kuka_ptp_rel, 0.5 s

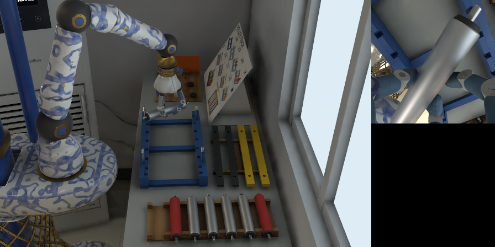R joints -38 13 -9 112 2 56 86, 403 197 170, -1 -1 -100, 54 -84 0, 33, tips 0 -29 147, 18 14 144, -17 14 144. Torso joints 493. Base. Camera 442 -1184 1071, 1 82 -57, 100 -1 0

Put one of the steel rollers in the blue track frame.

PTP_REL {A1 -11.58, A2 11.51, A3 -2.40, A4 -13.62, A5 3.13, A6 2.51, A7 28.20}
GRIP(18.3)
